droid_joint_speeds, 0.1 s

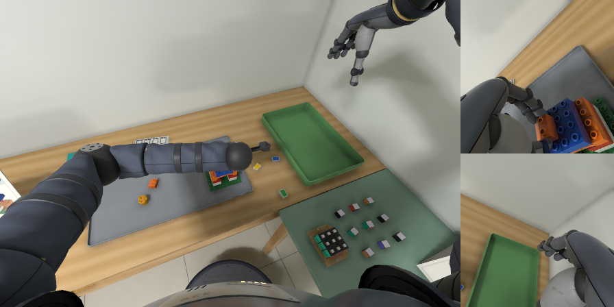R joints 78 57 -43 109 -112 100 -140, 531 -299 434, 0 0 -100, 100 0 0, 96, tips 15 -12 123, 21 106 124, 4 106 125, -13 107 122, -28 104 102. L joints 64 11 -93 99 26 -107 103, 493 13 109, 3 15 -99, -93 -36 -8, 24, tips 14 -26 124, 24 -65 126, 6 -65 124, -10 -43 56, -22 -42 51. Torso joints 714. Camera 122 -5 667, 59 -4 -81, -7 -100 0

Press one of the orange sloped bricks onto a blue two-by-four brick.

[0.00, -0.01, -0.01, -0.03, -0.01, -0.01, -0.02, 0.00, 0.000, 0.000, 0.000, 0.000, 0.000, 0.000, 0.000, 0.000, 0.000, 0.000, 0.000, 0.000, 0.000, 0.000, 0.000, -0.04, -0.01, -0.03, -0.06, -0.05, 0.05, 0.01, 0.90, 0.000, 0.000, 0.000, 0.000, 0.000, 0.000, 0.000, 0.000, 0.000, 0.000, 0.000, 0.000, 0.000, 0.000, 0.000, -0.001]
